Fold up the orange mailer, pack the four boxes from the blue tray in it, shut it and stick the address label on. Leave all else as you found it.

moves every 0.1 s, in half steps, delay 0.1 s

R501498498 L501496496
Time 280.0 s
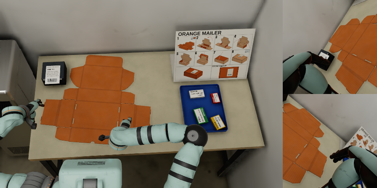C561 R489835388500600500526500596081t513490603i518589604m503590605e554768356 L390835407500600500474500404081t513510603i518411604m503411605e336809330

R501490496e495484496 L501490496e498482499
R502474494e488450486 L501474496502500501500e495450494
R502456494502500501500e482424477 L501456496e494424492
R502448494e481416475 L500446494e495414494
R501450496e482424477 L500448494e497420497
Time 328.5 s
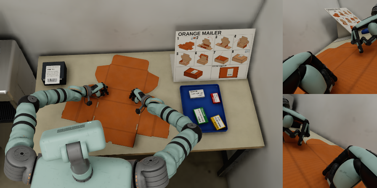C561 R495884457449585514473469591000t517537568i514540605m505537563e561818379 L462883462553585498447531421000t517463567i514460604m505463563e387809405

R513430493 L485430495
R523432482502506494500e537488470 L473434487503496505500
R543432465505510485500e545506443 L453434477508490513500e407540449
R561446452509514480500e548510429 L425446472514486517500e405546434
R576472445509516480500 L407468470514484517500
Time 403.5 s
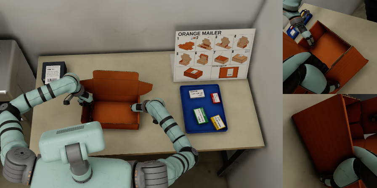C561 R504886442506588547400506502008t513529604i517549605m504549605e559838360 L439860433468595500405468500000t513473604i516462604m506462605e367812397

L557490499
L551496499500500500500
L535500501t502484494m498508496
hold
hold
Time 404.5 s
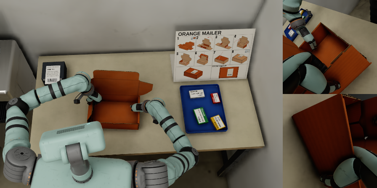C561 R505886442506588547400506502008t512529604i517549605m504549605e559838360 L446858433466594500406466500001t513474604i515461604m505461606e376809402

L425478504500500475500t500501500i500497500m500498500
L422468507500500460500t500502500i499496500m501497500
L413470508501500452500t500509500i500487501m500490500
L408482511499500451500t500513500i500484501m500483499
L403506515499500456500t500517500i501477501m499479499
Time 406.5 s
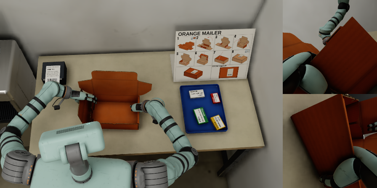C561 R504886442507588547400507503008t512528604i517549605m504549605e559838360 L443867439542591500409542499066t513500605i518422606m503422606e365834380

L542514501t499497500
L537524501
L525528502t499491501
Lt499489501
Lt498488501
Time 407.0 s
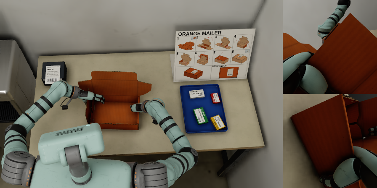C561 R504886442507588547400507503009t512527604i517549605m504549605e559838360 L451867439539592502408539500071t514505604i518422606m503422606e370834383

Lt498488501
Lt498488501
Lt498488500
R501502504500500500500 L501502504500500500500t498488500
hold
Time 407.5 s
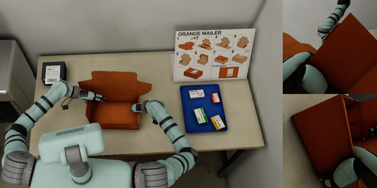C561 R505886442508588547400507503009t512527604i517549605m504549605e559838360 L451867439538592502408538500063t513497604i518422606m503422606e370834383

Lt499494500
L501502498
Lt499494501
Lt499495501
hold
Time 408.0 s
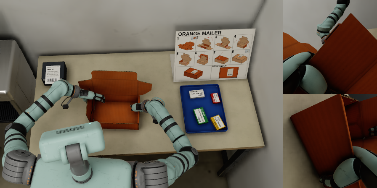C561 R505886442508588547400507503009t512527604i517549605m504549605e559838360 L451866440538593503407538500062t512497605i518422606m503422606e370834383

L501512496497500495500
L502528494495502490500t499496500
L501534492493502487500
Lt500496500
L504534495
Lt502497501
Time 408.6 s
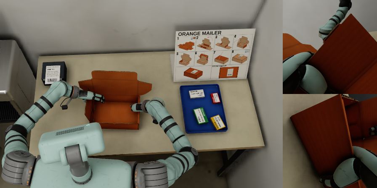C561 R505886442508588547400507503009t512527604i517549605m504549605e559838361 L451867439542591501409542500062t510497604i518422606m503422606e371835383

Lt503498501
hold
Lt503498500
Lt502499500
Lt502499500
Lt502499500
hold
Lt501499500
hold
Lt501500500
L501534496495502494500
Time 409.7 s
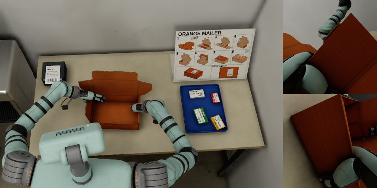C561 R505886442507588547400507503009t512527604i517549605m504549605e559838360 L451867439542591501409542500063t513498605i518422606m503422606e371835383

hold
hold
Lt499501500
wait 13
L500518500495502496500
L497504501496502499500
L497488501496502499500
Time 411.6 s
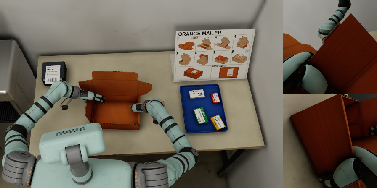C561 R505886442507588547400507503009t512527604i517549605m504549605e559838360 L451867439541591500409541501065t513499605i518422606m503422606e370834383

R497502501 L491472501496502501500
L467448498499502510500t500498500
L442434492500500521500
L421444490499500523500
L408462494500500521500
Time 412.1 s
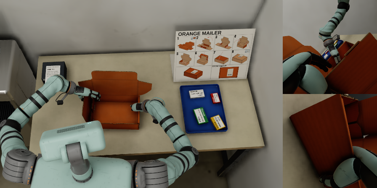C561 R505886442508588547400507503008t512528604i517549605m504549605e559838360 L444857439532595499405532501065t513500604i518422606m503422606e363827385

L401482496500502515500
L398496497498502508500
L398504497498500506500
L404506497
L440504498499500504500
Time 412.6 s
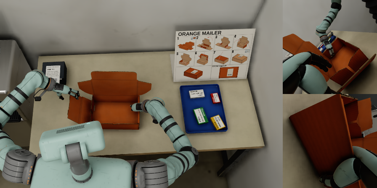C561 R505886442508588547400507503008t512528604i517549605m504549605e559838360 L417853438520598499402520501064t513499604i518422606m503422606e348818379

hold
hold
L503500499
L497502497501500498500
R501504498 L472518495502498492500
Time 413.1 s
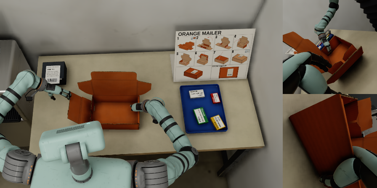C561 R505886442508588547400507503008t512528604i517549605m504549605e559838360 L410854438519598499402519501064t513499604i518422606m503422606e345816377

R501506498 L452540493503496484500
L472562495502498480500
L508574501500500479500
Rt501505499 L547558502499500483500
R503506499 L571532502500500487500
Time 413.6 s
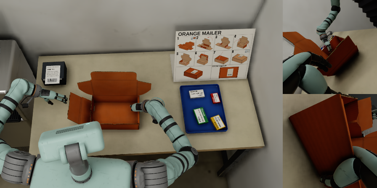C561 R504886442508588547400507503008t512528604i517549605m504549605e559838360 L405866437534594500406534500064t513499604i518422606m503422606e347825372

L573498500501498490500
L568468498502498492500
L564460497501500496500
L565466500
L567476500
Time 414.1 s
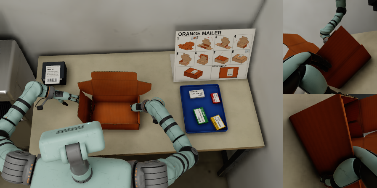C561 R505886442508588546400507503008t512528604i517549605m504549605e559838360 L423866438542591501409542500064t513499604i518422606m503423606e355831374

L568484498
L566498498m500499499
L563510499
L555524499
L549534499i500497499
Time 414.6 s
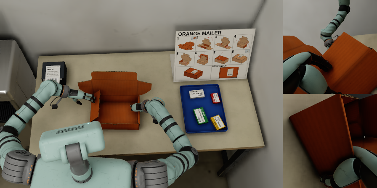C561 R505886442507588546400507503008t512528604i517549605m504549605e559838360 L441864438542591500409542500063t513499604i518425606m503422605e363833380

L542532501
L533524502i500497499m500500501
L518512502i500499500m500500501
Li500501500
hold
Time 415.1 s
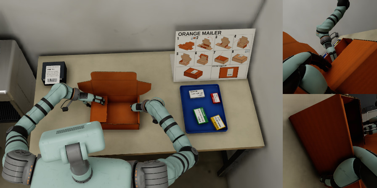C561 R505886442508588546400507503008t512528604i517549605m504549605e559838360 L451871438542591500409542500065t513499604i518421605m504422605e371836381

hold
L500508500504500508500i500506500m500505500
L498516499508498515500i500507500
L498516499511498518500
L496514499513498519500i500506500m500505500e490488505
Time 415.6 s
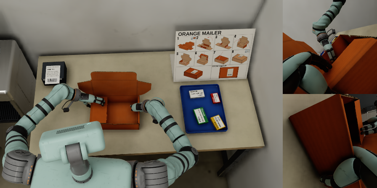C561 R505886442508588546400507503008t512528604i517549605m504549605e559838360 L451873438535593504407535500061t513499604i518426605m504425605e371836381

L498512499515498519500t500492501m500501500
L497512501517498518500
L495510503518498516500t500492500i500505500m500501500
L495508503516498516500
L495508503517496514500i500507500m500502500
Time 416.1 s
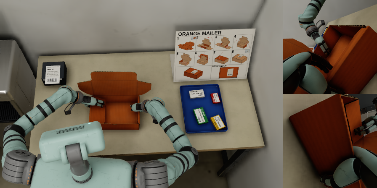C561 R505886442508588546400507503008t512528604i517549605m504549605e559838360 L449877439519596519402519503051t513492605i518429605m504427605e368834382

L495510503517496512500t499497500i499509500m500503500
L493508502515498511500t500496500i499507500m500504500
L493508502515498511500t500495500i499507500m500504500
L491508501515496511500t500495499m500504499
Lt500496499i500507499m500504499
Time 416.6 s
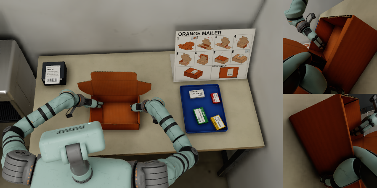C561 R505886442508588546400507503008t512528604i517549605m504549605e559838360 L447879440508594534400508502040t513486605i518434605m504432605e367835380

Lt500496499i500508499m500504500
R500498500500500500500 L500498500m500503500
Lt500497500i500507499m500503500
Lt500497500i500507499
L499496497t500497500m500502500
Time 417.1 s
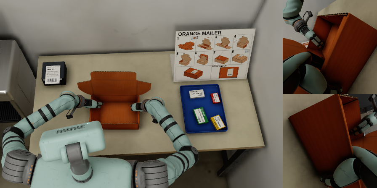C561 R505886442508588546400507504008t512529604i517549605m504549605e559838361 L447880441506593536400506501031t513481604i518438605m504437605e367836379

Lt500495499i500508499m500503500
Lt500494499i500508499m500503500
Lt500493499i499509499m500503500
Lt501491499i499509499m500503500
L496500501508498502500t501490498i499509498m500503499
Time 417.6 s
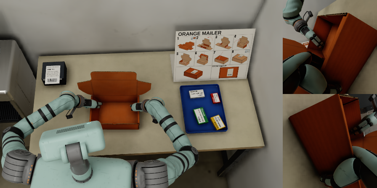C561 R505886442508588546400507504008t512529604i517549605m504549605e559838361 L447880441506593536400506501024t513479604i518443605m504441605e367836379

L491502501515496507500t501488497i500509498m500504499
Rm500499499 L491504501514496509500t501488497i500509498m500504500
L491506501510498507500t500489497i500511497m500504500
L491506501507498504500t500489497i500513496m500504499
Ri500498499m500498500 L491506501505498504500i499514496
